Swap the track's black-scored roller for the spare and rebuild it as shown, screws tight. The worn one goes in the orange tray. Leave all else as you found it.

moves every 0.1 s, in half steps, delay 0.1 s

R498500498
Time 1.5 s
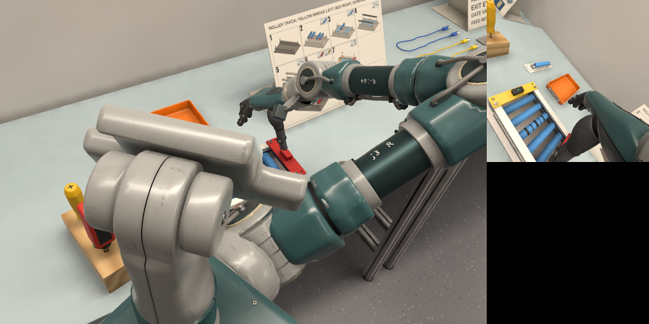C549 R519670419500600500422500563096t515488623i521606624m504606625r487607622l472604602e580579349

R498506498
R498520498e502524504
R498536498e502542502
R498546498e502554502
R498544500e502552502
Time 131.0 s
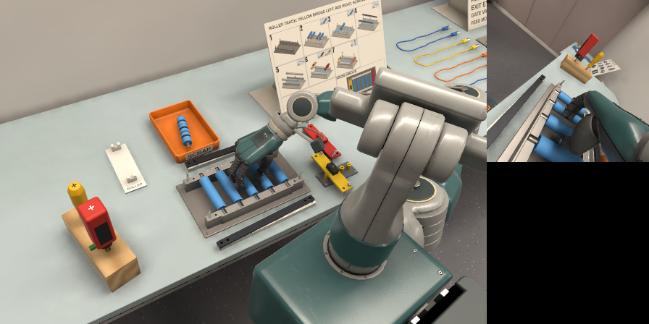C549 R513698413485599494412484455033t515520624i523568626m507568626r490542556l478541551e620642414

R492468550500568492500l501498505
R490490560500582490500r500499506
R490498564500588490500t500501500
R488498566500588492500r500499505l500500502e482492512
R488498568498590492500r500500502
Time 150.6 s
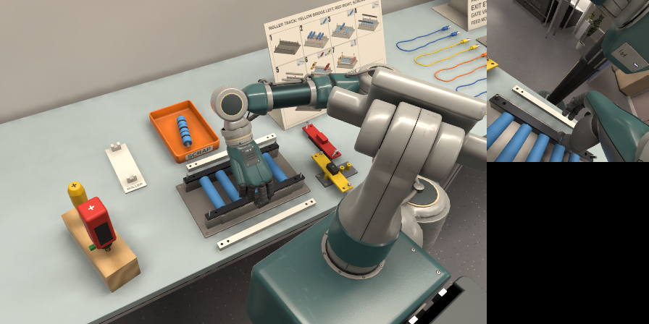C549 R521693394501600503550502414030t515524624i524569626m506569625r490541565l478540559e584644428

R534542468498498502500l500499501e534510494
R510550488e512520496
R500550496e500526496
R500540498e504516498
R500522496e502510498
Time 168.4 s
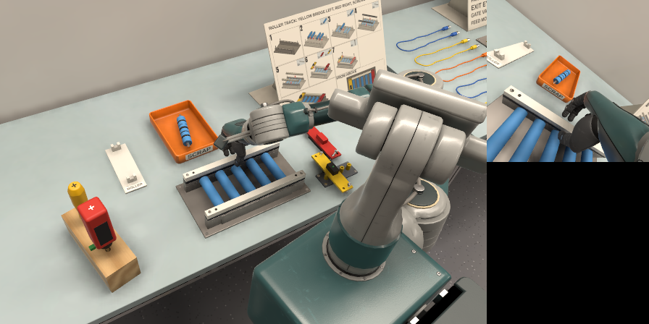C549 R504699429497600501451498587026t515526624i523567626m506567626r490540561l478539554e599643424

R502476496500498500500t500495500i500505500m500506500r500500502
R512456496500492500500r500500502l500501503
R548454496500466498500r500500502
R584468496500442498500r500500502
R604484496500430500500r500500502l501499501
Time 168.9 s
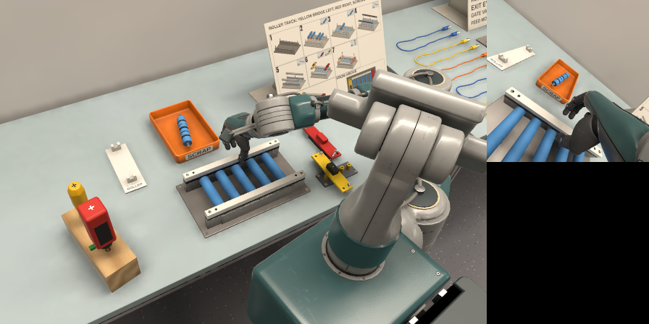C549 R509693428499600501439499579036t515522624i523572626m506573626r490540564l478540558e613639419

R600494496500430500500
R594498494500432500500
R590500496502432500500
R590500496502434500500
R592500496500434500500
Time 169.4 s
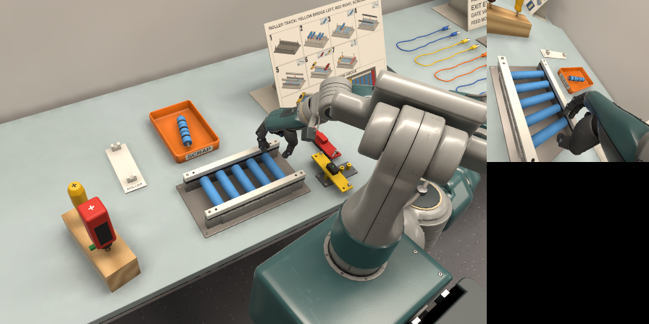C549 R534692428500600501405499531036t515521624i523572626m506573626r490540566l479539559e638637398

R594500496500434500500
R596500496500432500500
R600500496500428498500
R604500496500424498500
R586508496500438500500
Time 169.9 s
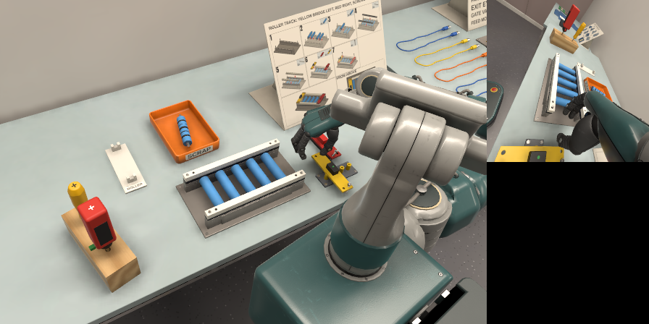C549 R558692427500600502404501473036t515521624i523572626m506573626r490540566l479539559e645636387

R554522496498462500500
R524524496498482498500
R506514496
hold
hold
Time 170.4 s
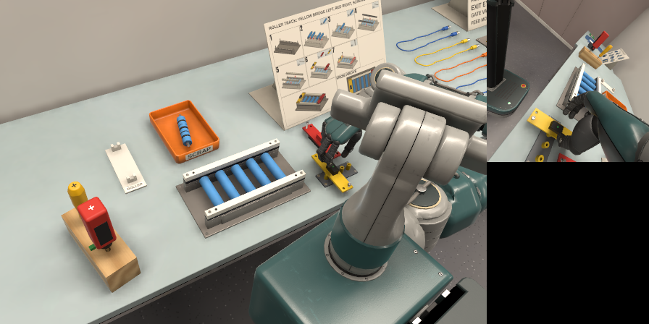C549 R568696427500600501413500450036t515521624i523572626m506573626r490540566l479539559e646635387

R500500498
R500504498
R500520498
R500536498
R498542498
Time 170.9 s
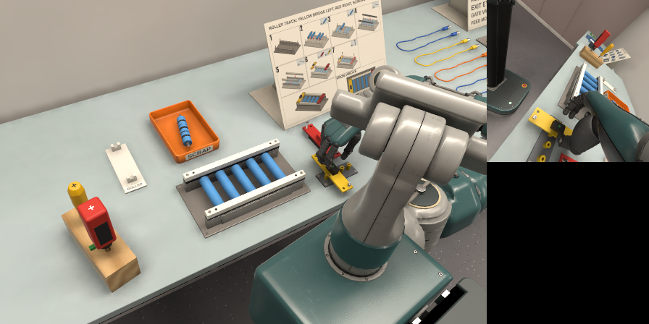C549 R568699427500600501413500450036t515521624i523572626m506573626r490540566l479539559e645635388

R498538498
R498522498
hold
hold
Rt500503500i500495500m500496500
Rt500505500i500493500m500494500
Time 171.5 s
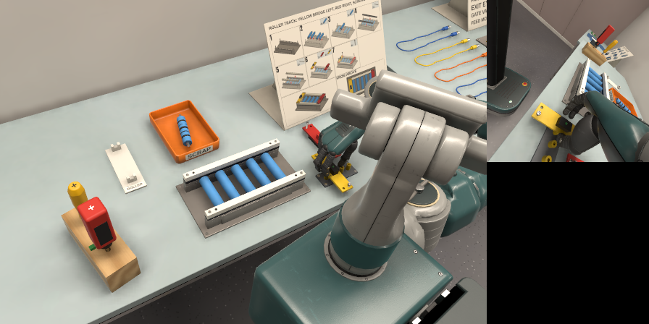C549 R568705427500600501413500450036t515521624i523572626m506573626r490540566l479539559e645635389

Rt500505500i500493500
Rt500504500i500493500m500494500
Rt500504500i500493500m500494500
Rt500504500i500493500m500494500
Rt500504500i500493499m500494499
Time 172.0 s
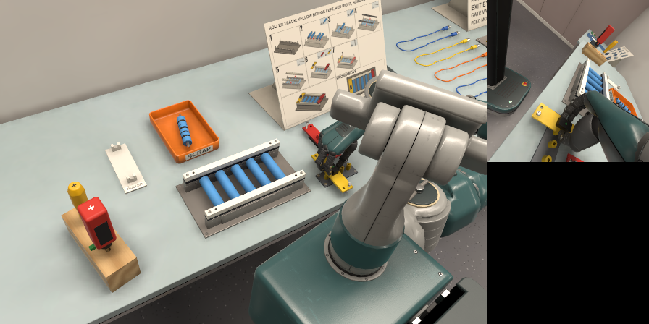C549 R568705427500600501413500450019t515528624i523561626m506563626r490540566l479539559e645635389

Rt500499500i500497499m500494500
Rt500501500i500497499m500499500
Rt501508498i499496499m500499499r500500499
Rt501515496i499494498m500497497r500500497l500500497
Rt502517495i499492497m500494497l501500497
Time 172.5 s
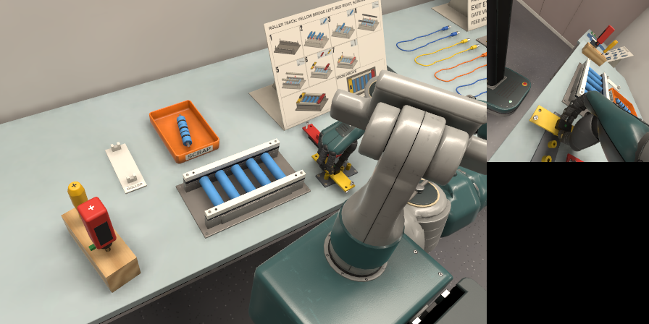C549 R568705427500600501413500450015t515529625i524558626m506560625r490540565l479539559e645635389

R500494496r500500497
R500474496i498491497r500500497l501501498
R498452496l500500498
R498432498r500500497l500500498
R494422496r500501497l500500498
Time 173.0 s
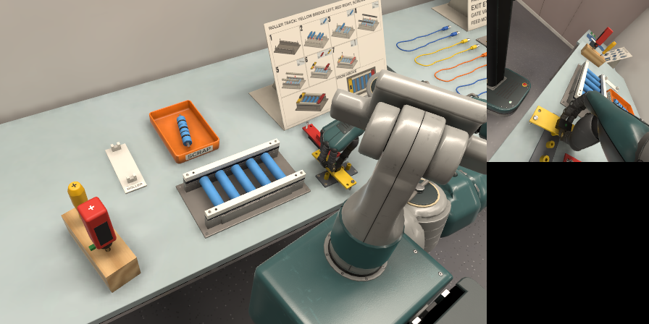C549 R568699427500600501413500450013t515530624i524557626m506559625r490540561l479540555e645635387

R474426490
R448440480500500498500r500501498l500501498
R420466472
R402486468
R394498466r500501499l500501499
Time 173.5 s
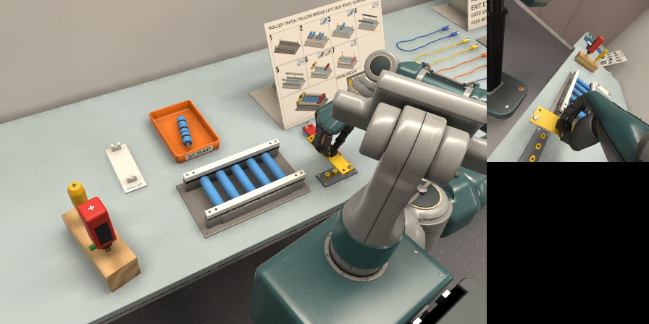C549 R557685423501600501413501451013t515530624i524557626m506559625r490541558l478541552e641636394

R394500464e450502560
R396500462e444498560
R396500462r500501499
R396502464
R394502464
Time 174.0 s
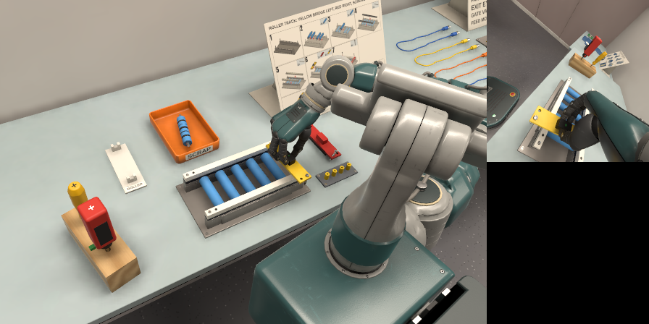C549 R531685415501600501413502450013t515530624i524557626m506559625r490542556l478542551e626637410

R394502464502500500500
R396502464e412482556
R396502464e408476550
R398500464e404478540
R402502464
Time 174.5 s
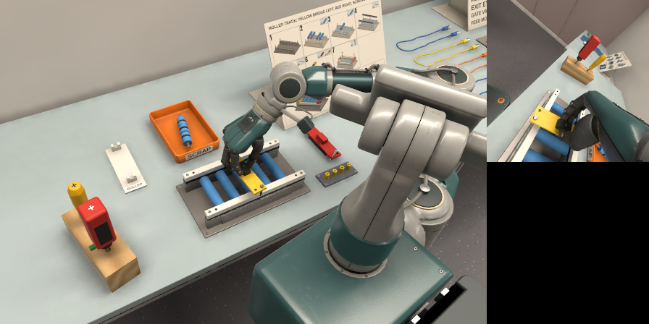C549 R504686407502600502413502450013t515530624i524557626m506559625r490542556l478542551e602635424

R410502468
R430502474
R452502480
R476498490
R492498494
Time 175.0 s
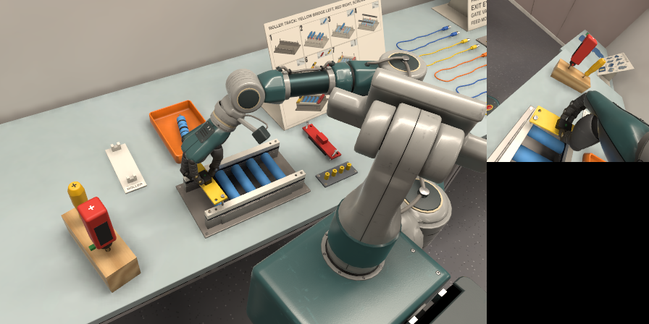C549 R486687401502600502413502450013t515530624i524557626m506559625r490542556l478542551e585635428

hold
hold
hold
R500500498500502502500
R498500498500506502500
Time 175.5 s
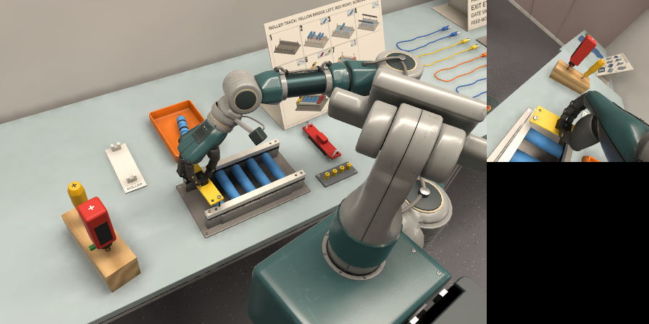C549 R486686401501600502413502451013t515530624i524557626m506559625r490542556l478542551e586635428

R500498496500508502500
R498498496498508502500
R498498496498508502500t503515496r499501500
R498500496500508502500
R500500496500504502500
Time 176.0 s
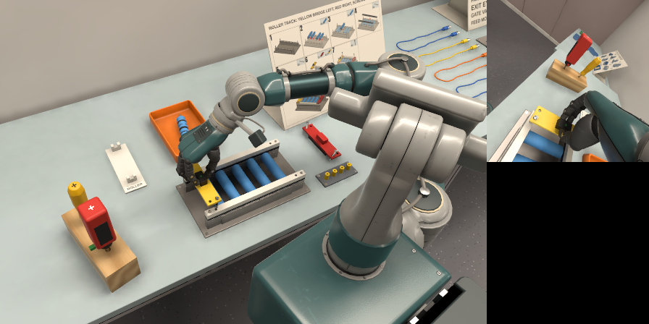C549 R486687400499600501410499457013t515530624i524558626m506559625r490543556l478542551e587635428

hold
hold
hold
hold
R500500498502500502500
R500502498
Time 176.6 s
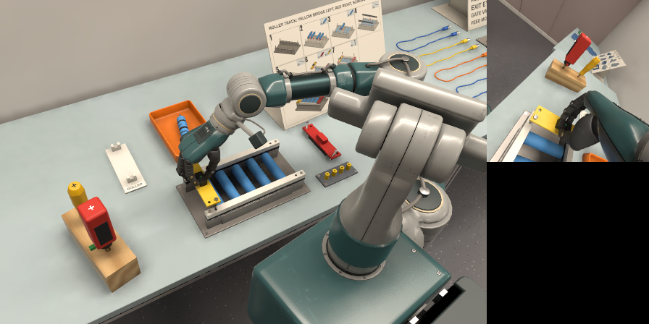C549 R486687400498600501410498457013t515530624i524558626m506559625r490543556l478542551e588635428

R500504498
R500506496
R500510496
R500516496
R500520498
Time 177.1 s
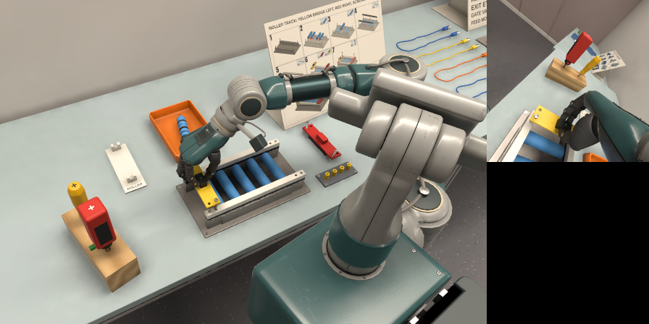C549 R486689401497600501410498457013t515530624i524558626m506559625r490543556l478542551e588636428

R500520498
R500518498
R502514498
R504508498
R500504500
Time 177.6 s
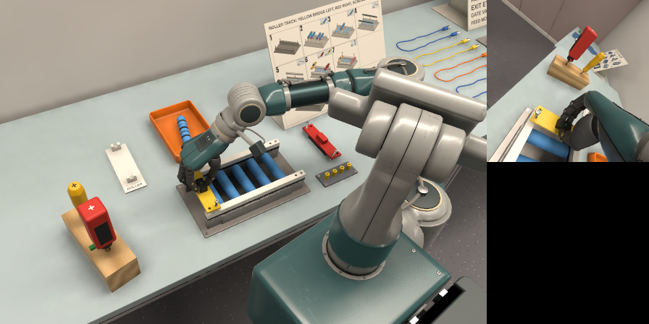C549 R486693401497600501410498457013t515530624i524558626m506559625r490543556l478542551e588638427

R494500500
R490500496
R494498492
R500498488
R506498490
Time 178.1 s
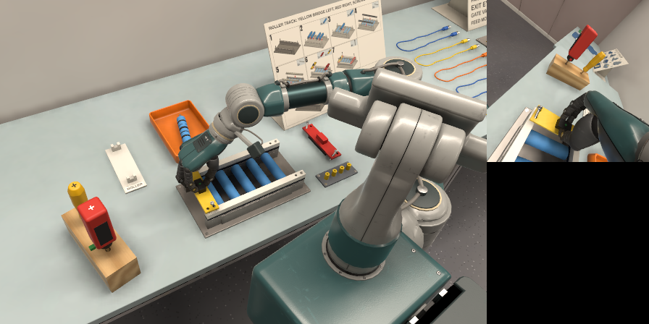C549 R485693400497600501410498457013t516530624i524558626m506559625r490543556l478542551e587639428

R508500496
R508500500e508496498
R502500502e506492500
R496498502e498498500
Re498502500
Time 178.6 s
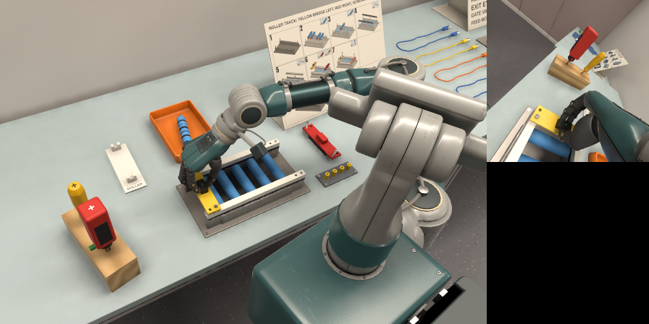C549 R486694401497600501410498457013t516530624i524558626m506559625r490543556l478542551e588638427

R496498496
hold
hold
hold
hold
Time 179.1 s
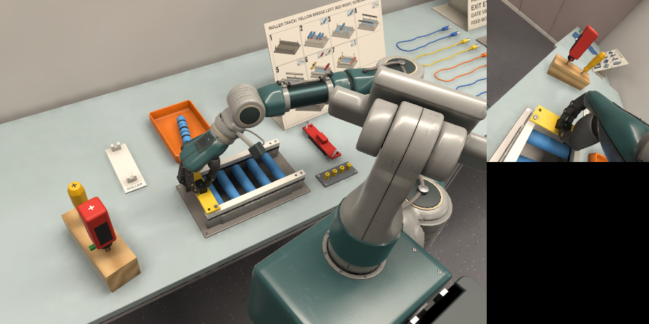C549 R486693400497600501410498457013t516530624i524558626m506559625r490543556l478542551e587638428

R500500498
R500504498
R500506498
R500508498
hold
hold
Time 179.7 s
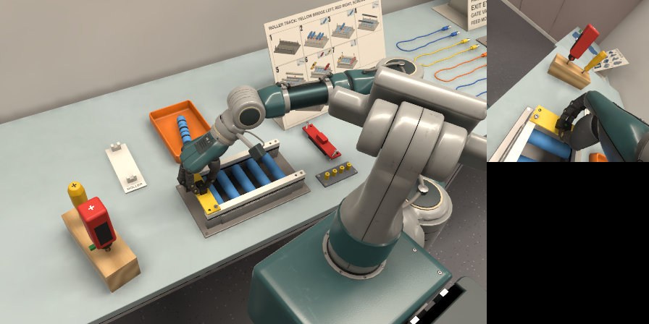C549 R486695401497600501410498457013t515530624i524558626m506559625r490543556l478542551e587639428

hold
R500498498500498498500
R500496498498498498500
R498496498
R496498498
R494498496
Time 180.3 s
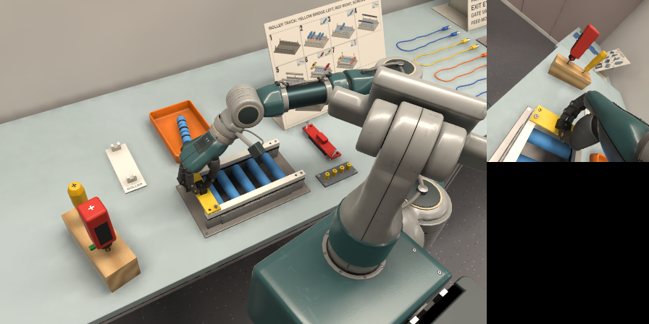C549 R486695401498600500410498456013t516530624i524558626m506559625r490543556l478542551e587639428

R496498494
R498498494
R502498494
R502500496
R500502498
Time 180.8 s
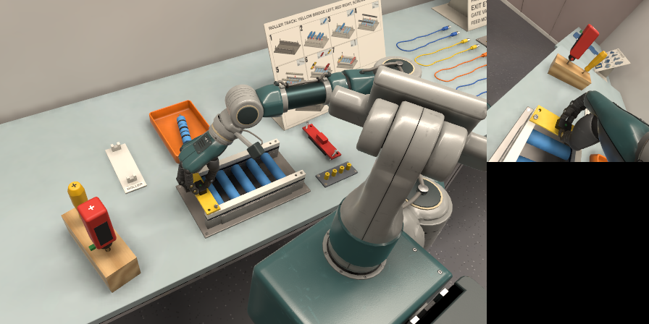C549 R485694400498600500410498456013t515530624i524558626m506559625r490543556l478542551e587638428

R498504500
R500506498
hold
hold
R500500498
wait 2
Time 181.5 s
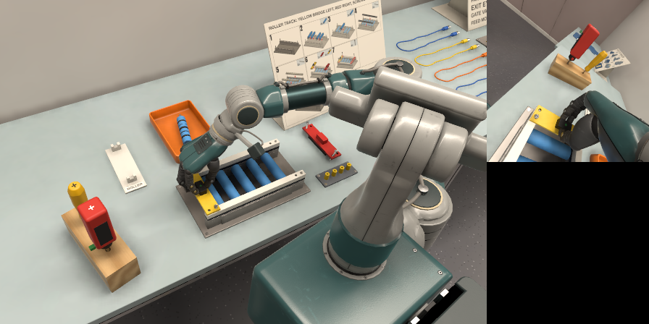C549 R485695401498600500410499456013t516530624i524558626m506559625r490543556l478542551e587639428

hold
R500498498
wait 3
Rt502514496i498492497
R500500496t501507498i499496499m500497499
Rt500499500i501500500m500501500
Ri500501500
Rt500499500i500502500m500502500
Rt500498500i499502500m500502500
Rt500497500i500503500m500503500
Rt500495500i500508500m500506500r500500503l500500502
Rt500498500i500507499r500500504l501498505
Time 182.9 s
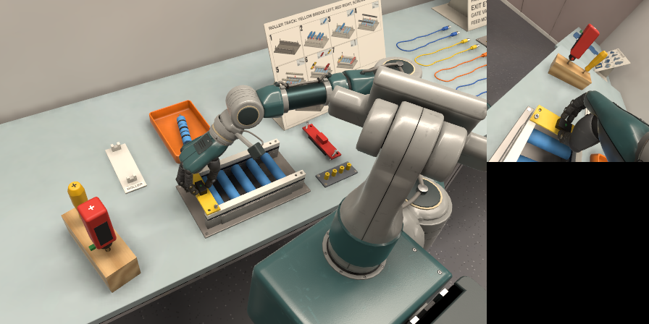C549 R485695400498600500410498456024t515525625i524563626m506564625r490543557l478542552e587639428

Rt500501500m500503500r500499503l500499503
Ri500501500r500498505l501498505
R500486498t500496500i500505500m500505500r500498505
R504466502r500500503
R526460518r500500502l500500502
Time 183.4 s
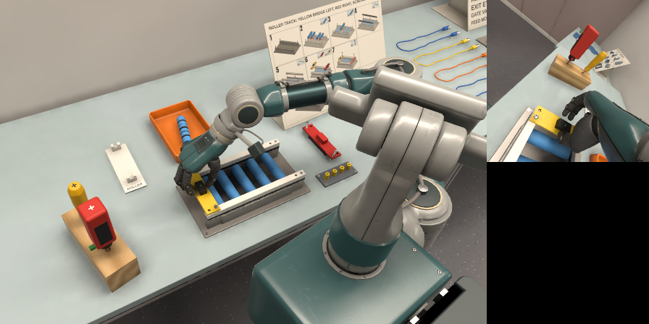C549 R486692401498600500410498456034t515522625i524571625m506571625r490541564l479539558e587638428

R560470538500498498500
R586486556500496498500
R594494564r500499501e592500470
R594498564500496498500e584498468
R594498564e578498464
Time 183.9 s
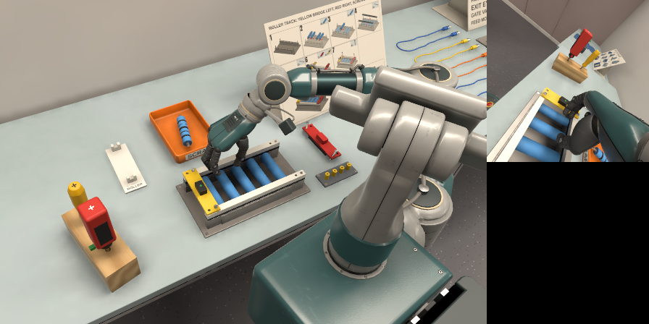C549 R505688414499600500411499455036t515521624i524572625m506572625r490540566l478539560e607637422

R594500564502496498500e572504462
R594498564e566500462
R594500562500496498500e558498464
R594500564500496498500e548498466
R594500566500496498500
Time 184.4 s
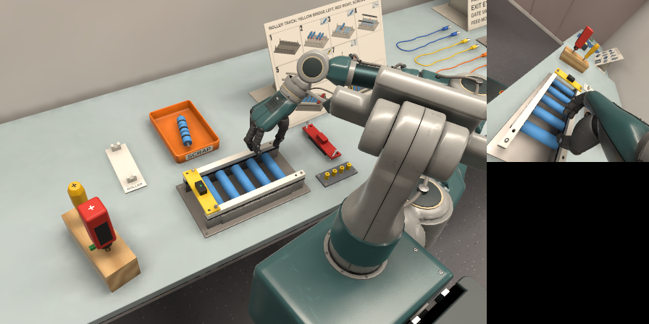C549 R529688431500600501412500452037t515521624i524572625m506572625r490540566l478539560e623637412

R594498564
R594498564502496498500
R596498564
R594500564500496498500
R592500562500496500500
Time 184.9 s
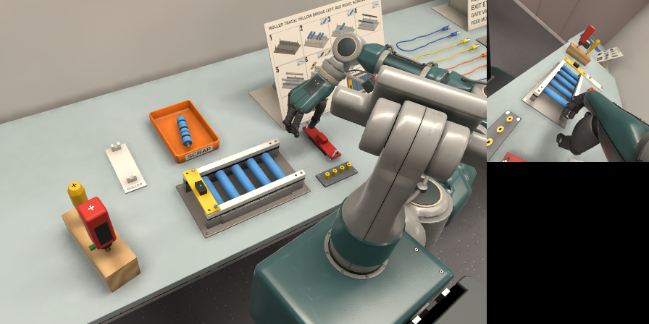C549 R553688448500600501414501449037t515521624i524572625m506572625r490540566l478539560e630637407

R578516552
R558536538
R532550522
R512550508
R502534500
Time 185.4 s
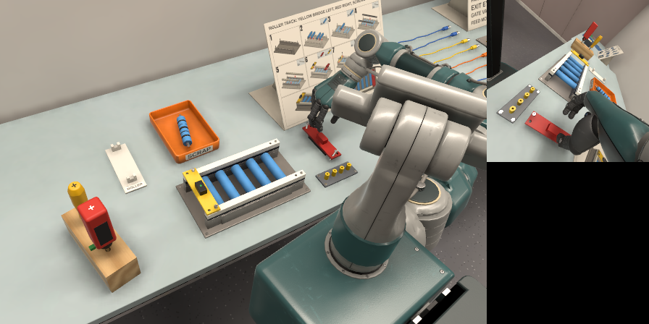C549 R565697457500600500415500448037t515521624i524572625m506572625r490540566l478539560e629638407

R500514496502500498500
hold
hold
hold
R498518498
R500536498
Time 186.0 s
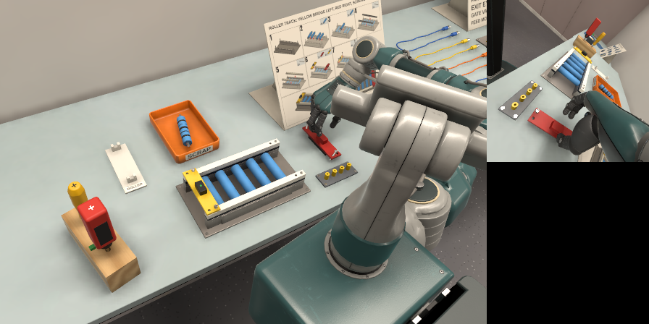C549 R566699457501600501415501448037t515521624i524572625m506572625r490540566l478539560e629638407

R500544496
R500536496
R498522496
hold
hold
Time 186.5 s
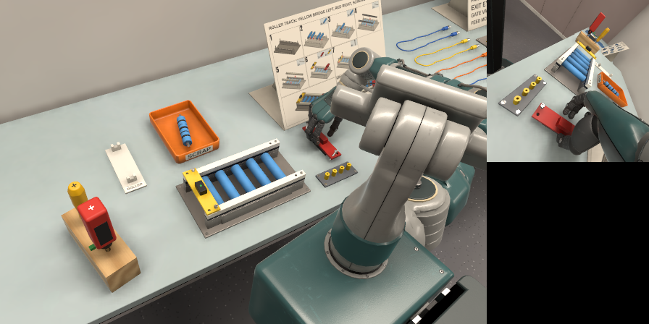C549 R565708457501600501415501448037t515521624i524572625m506572625r490540566l478539560e628640408

Rt500503500i500497500m500497500
Rt500506500i500495500m500495500
Rm500495500
Rt500505500i500495500m500495500
Rt500504500i500495500m500495500
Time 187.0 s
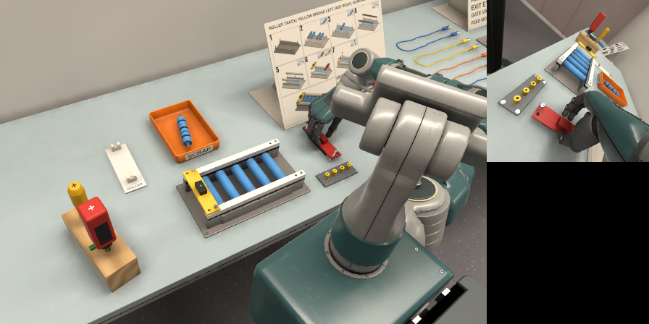C549 R565707457501600501415501448025t515527624i524567625m506567625r490540566l478539560e628640408

Rt500504500i500495500m500495500
Rt500504500i500495500m500494500
Rt500504500i500495500m500494500
Rt499500500i500495500m500499500
Rt500504499i499499500m500498499
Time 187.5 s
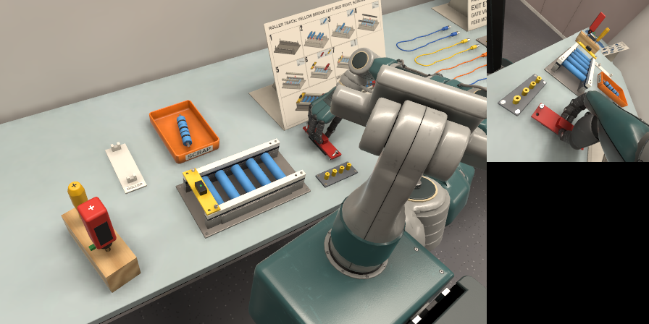C549 R565707457501600501415501448016t515530625i524560626m507560626r490540566l478539560e628640408

Rt501510497i499497499m500496498r500501498l501500498
Rt501516495i499495498m499493497r500500497
R500496496i499494497r500500497l501501497
R500476496t501515495i499493497m499492496r500500497
R500452496t501515496r500500497l501500498
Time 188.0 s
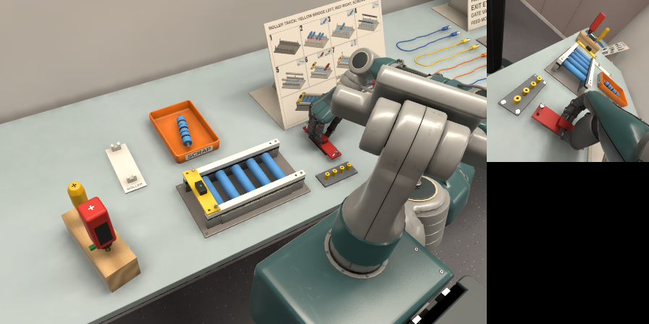C549 R565706457501600501415501448013t515532624i524560625m506560626r490540563l479540557e629640407

R498430496m500492497r500500497l500500498
R498420496r500500497l500500498
R490418488
R478424476r500501497l500501498
R454448454500502500500
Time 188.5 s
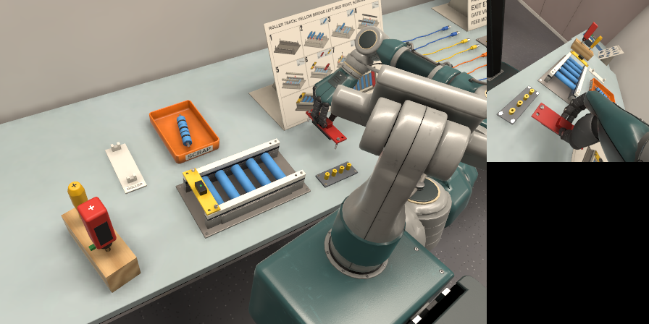C549 R564688455501600501414501448013t515532624i524560625m506560626r490540559l479540554e631637406

R434474434500504500500
R422492422r500501499l500501498
R420500420500504500500
R422504424
R428506430r500501499
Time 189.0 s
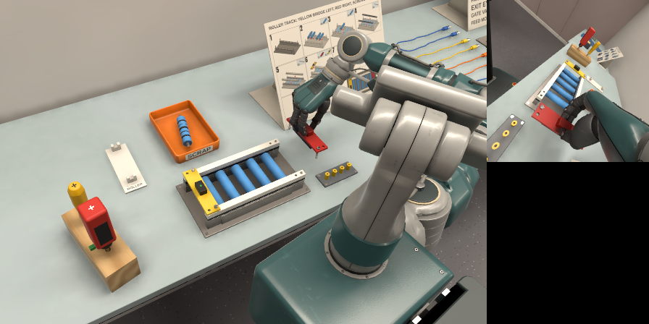C549 R546685438501600502413502451013t515532624i524560625m506560626r490542557l478542551e631637406

R444504444498502502500
R462504458
R482502478
R492500490
hold
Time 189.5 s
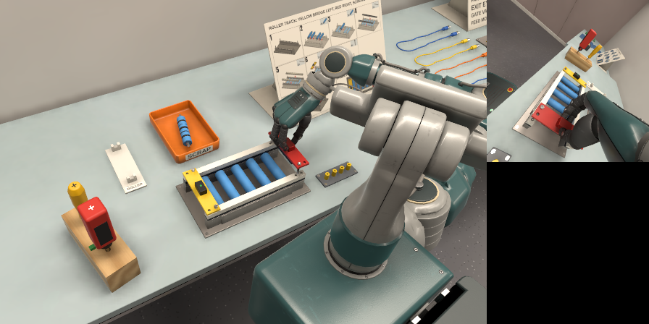C549 R537686429500600501413501451013t515532624i524560625m506560626r490542556l478542551e629638407

Re504486498
hold
hold
hold
hold
R500500496502500500500
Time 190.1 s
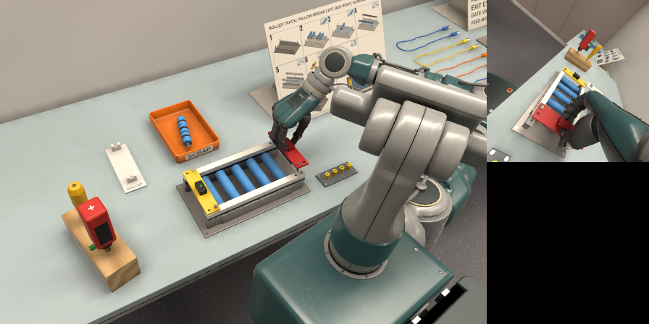C549 R537686429500600501413501451013t515532624i524560625m506560626r490542556l478542551e629637407

R500500496504498500500
R500500496504496502500
R500500496504496502500
R500502496
R500504496
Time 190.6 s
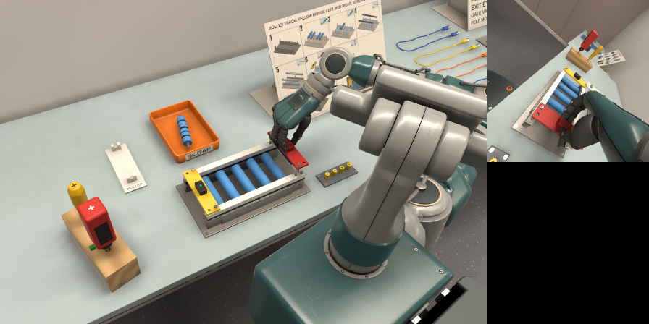C549 R537687429499600504414501450013t515532624i524560625m506560626r490542556l478542551e629637407

R498506498
R498510498
R500514498
R500518496
R500518496
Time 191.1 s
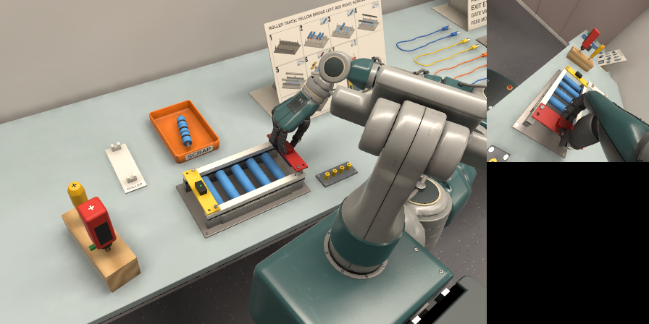C549 R537691429499600503414501450013t515532624i524560625m506560626r490542556l478542551e629637407

R500518496
R502512500
R504508502
R500502502
R494500500
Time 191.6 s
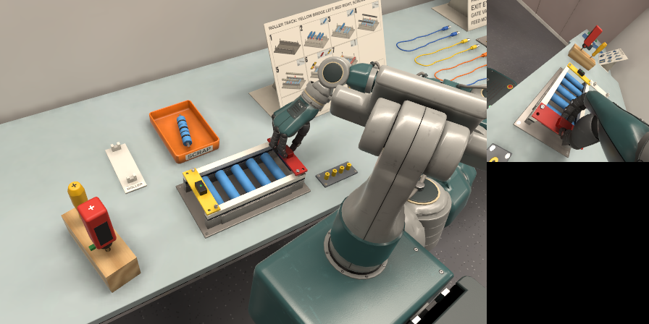C549 R537693430499600503414501450013t515532624i524560625m506560626r490542556l478542551e629638407

R490498496
R492498490
R500498488
R506498490
R508498496
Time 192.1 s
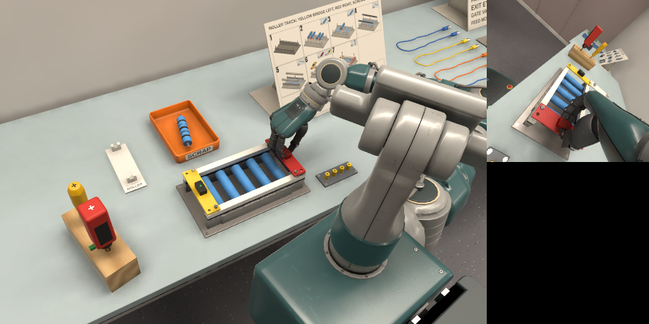C549 R537693429499600504414501450013t515532624i524560625m506560626r490542556l478542551e629638407

R506498500
R502500504
R498498504
R496498500
R496498496
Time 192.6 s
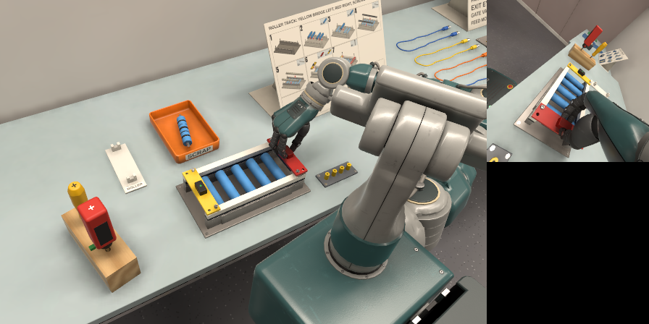C549 R537693430499600503414501450013t515532624i524560625m506560626r490542556l478542551e629638407

hold
R498498494
hold
Rt502515495i499493498m499491496r499501500
hold
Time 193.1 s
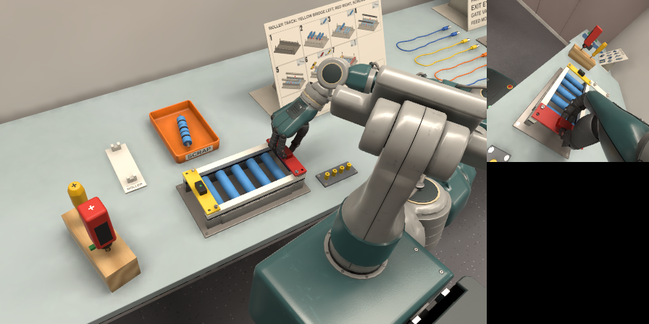C549 R537693429499600503414501450013t515532624i524560625m506560626r490543556l478542551e629638407

R500500498
R500504498
R500506496
R500508496
hold
